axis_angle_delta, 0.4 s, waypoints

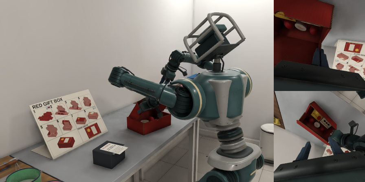R 398 -13 1078, 49 9 -87, -73 58 -36, 60. L 478 100 922, 81 0 -58, 0 100 -1, 2. Base. Camera -602 1022 1390, 75 -62 -23, -64 -76 -2

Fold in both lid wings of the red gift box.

right position: 7.9 1.7 1.0; rotation: -0.61 0.05 0.79 26.5
left position: 0.0 0.0 -0.1; rotation: -0.34 0.85 -0.40 0.8; gripper: 0.0
